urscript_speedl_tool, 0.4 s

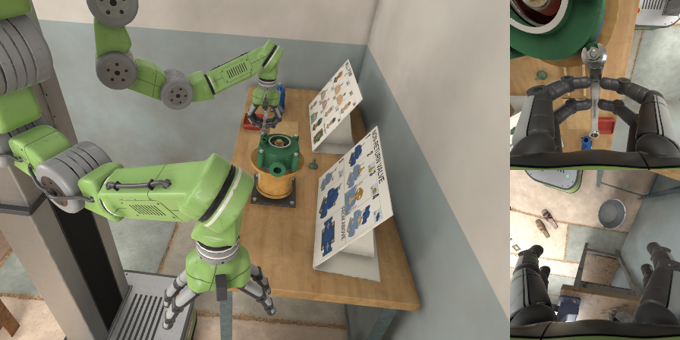R -33 529 300, 0 100 -1, 99 0 17, 126, tips 18 -82 142, 18 82 142, -18 82 142, -18 -82 142. L 63 628 1047, 0 100 0, -99 0 10, 9, tips 18 13 130, 18 -12 131, -18 -12 130, -18 12 130. Base. Camera 836, 3 62 78, 100 -5 0

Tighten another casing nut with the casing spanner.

speedl(in_tool([0.000, 0.000, 0.000, 0.00, 0.00, 0.00]), a=5) # right
rq_move(0) # right
set_thumb([0.000, 0.000, 0.000]) # right
set_index([0.000, 0.000, 0.000]) # right
set_middle([0.000, 0.000, 0.000]) # right
set_ring([0.000, 0.000, 0.000]) # right
speedl(in_tool([0.002, -0.039, -0.001, 0.01, 0.00, 0.76]), a=5) # left
rq_move(255) # left
set_thumb([0.000, 0.000, 0.000]) # left
set_index([0.000, 0.000, 0.000]) # left
set_middle([0.000, 0.000, 0.000]) # left
set_ring([0.000, 0.000, 0.000]) # left
set_base([0.000, 0.000, 0.000])
